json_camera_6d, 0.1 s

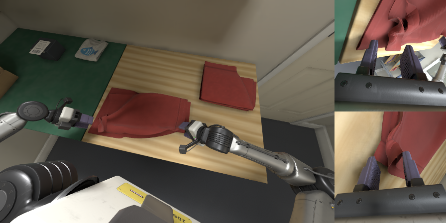R 85 85 524, -51 -6 86, -51 -78 -35, 42. L -381 52 534, 63 32 71, 76 -43 -48, 42. Base. Head 25 69. Camera 577, 0 -36 -93
{"right": {"position": [0.085, 0.085, 0.524], "rotation": [-0.691, 0.621, -0.369, -0.513, -0.781, -0.355], "gripper": 0.042}, "left": {"position": [-0.381, 0.052, 0.534], "rotation": [-0.155, -0.844, 0.514, 0.761, -0.434, -0.483], "gripper": 0.042}, "base": [0.000, 0.000, 0.000], "head": [0.435, 1.199]}

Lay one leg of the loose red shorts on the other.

{"right": {"position": [0.105, 0.081, 0.505], "rotation": [-0.746, 0.569, -0.346, -0.504, -0.822, -0.264], "gripper": 0.047}, "left": {"position": [-0.395, 0.038, 0.519], "rotation": [-0.220, -0.836, 0.502, 0.797, -0.451, -0.401], "gripper": 0.046}, "base": [0.000, 0.000, 0.000], "head": [0.435, 1.198]}
